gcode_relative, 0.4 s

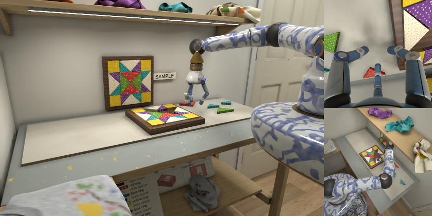R 585 63 65, 1 0 -100, 71 71 1, 51, tips 0 -34 147, 29 17 146, -29 17 147. Base. Camera -238 679 339, 84 -45 -29, -47 -88 2

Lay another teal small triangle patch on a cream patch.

G91 G1 X14.8 Y-105.3 Z0.6 A0.1 B0.1 C6.4 S51.9
